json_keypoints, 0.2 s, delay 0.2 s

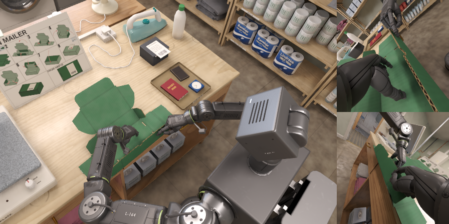R 412 -101 890, 18 29 -94, 62 71 34, 0, tips 28 66 80, 25 89 103, 5 34 54, -8 32 49, -18 32 46. L 508 38 873, 1 -1 -100, -8 100 -1, 49, tips 13 3 104, 12 -81 105, 5 -37 63, -8 -33 55, -18 -33 50. Base. Camera 80 405 1945, 32 -46 -83, -74 -66 9
{"right": {"points": [390.8, -135.6, 1002.7, 406.1, -108.0, 886.5, 418.5, -93.8, 893.3], "thumb": [27.8, 65.6, 79.6], "index": [25.1, 88.8, 103.1], "middle": [4.7, 33.8, 54.0], "ring": [-8.1, 31.9, 49.5], "little": [-18.3, 31.6, 45.8]}, "left": {"points": [507.7, 38.8, 993.3, 505.6, 72.3, 873.1, 511.1, 3.5, 873.6], "thumb": [12.8, 3.0, 103.7], "index": [12.2, -80.7, 105.4], "middle": [5.4, -36.6, 62.6], "ring": [-8.5, -33.3, 55.1], "little": [-18.3, -32.9, 49.7]}, "base": [0.0, 0.0, 0.000]}

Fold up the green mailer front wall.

{"right": {"points": [423.5, -135.6, 1008.6, 431.5, -118.8, 889.7, 441.5, -102.1, 894.4], "thumb": [27.9, 65.7, 79.6], "index": [23.1, 97.8, 99.1], "middle": [4.7, 33.8, 53.9], "ring": [-8.1, 32.0, 49.4], "little": [-17.7, 31.7, 46.2]}, "left": {"points": [508.1, 38.3, 982.5, 506.0, 65.0, 862.5, 510.1, 11.1, 862.6], "thumb": [12.8, -3.0, 104.7], "index": [14.3, -82.5, 104.6], "middle": [5.4, -36.6, 62.7], "little": [-18.1, -33.0, 49.4]}, "base": [0.0, -0.2, 0.000]}
